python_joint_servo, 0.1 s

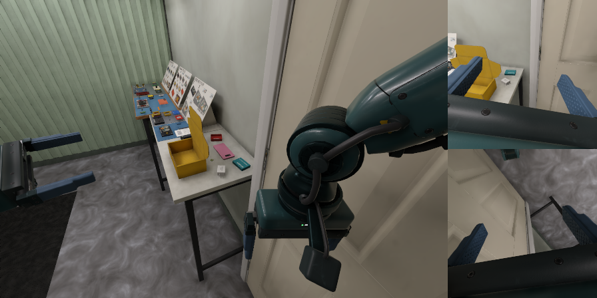R joints 164 11 -142 136 -28 41 -123, 269 -102 267, 0 0 -100, 0 100 0, 110. L joints 14 21 40 127 96 -90 137, 398 280 364, 63 -78 -7, -77 -59 -25, 110. Torso joints 482. Base. Camera 117 0 569, 83 0 -56, 0 -100 0
right.servo_j([2.866, 0.187, -2.474, 2.374, -0.487, 0.719, -2.138])
right.gripper.move(0.110)
left.servo_j([0.244, 0.367, 0.694, 2.224, 1.667, -1.574, 2.387])
left.gripper.move(0.110)
torso.move(0.482)
base.move(0.000, 0.000, 0.000)

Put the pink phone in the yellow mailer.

right.servo_j([2.866, 0.187, -2.474, 2.374, -0.487, 0.720, -2.138])
base.move(0.008, 0.014, -0.014)
